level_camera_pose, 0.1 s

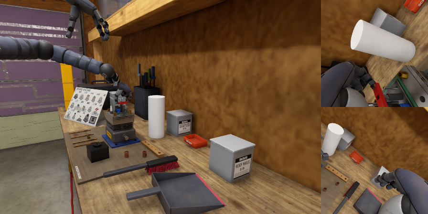R -255 -92 683, 0 100 0, 85 0 53, 96, tips 15 -12 123, 21 106 124, 4 106 125, -13 107 122, -28 104 102. L -225 222 1087, -22 91 36, -85 0 -53, 37, tips 15 -11 124, 15 -81 126, 6 -45 62, -10 -43 56, -22 -42 51. Base. Camera 482, 0 23 97, 100 -1 0
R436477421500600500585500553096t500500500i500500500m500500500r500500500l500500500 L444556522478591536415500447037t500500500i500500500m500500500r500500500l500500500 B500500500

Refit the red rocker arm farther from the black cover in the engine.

L444556522478591536415500447022t501487499i501513499r500501500
